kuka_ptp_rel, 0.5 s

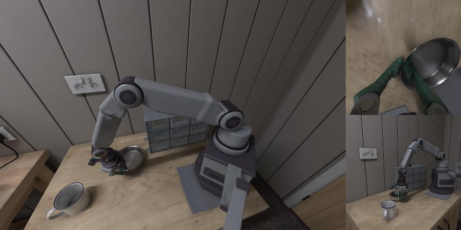R joints -35 67 84 -20 35 36, 402 233 34, 7 -19 -98, 28 -94 20, 4. Camera 43 383 565, 40 -72 -57, -87 -48 0

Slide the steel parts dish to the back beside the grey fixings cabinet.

PTP_REL {A1 10.60, A2 3.78, A3 -10.93, A4 1.00, A5 4.91, A6 -12.62}
GRIP(0.0)
